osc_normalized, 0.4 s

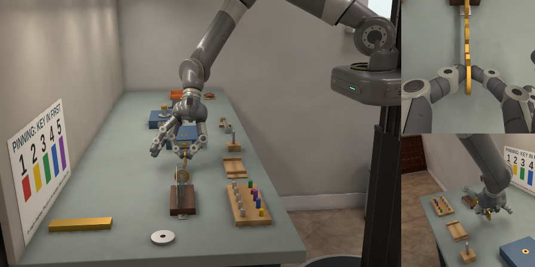R 673 38 62, 20 55 -81, 97 -22 9, 0, tips 0 -13 175, 30 95 176, 0 10 177, -30 100 175. Base. Camera 791 1256 504, -13 -95 -30, -99 14 -3

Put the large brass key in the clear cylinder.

[0.079, 0.074, -0.005, -0.062, 0.013, 0.118, 1.00, 0.000, -0.007, 0.007, 0.000, 0.000, 0.000, 0.000, 0.013, 0.007, 0.000, -0.023, 0.006, 0.000, 0.000, 0.000]
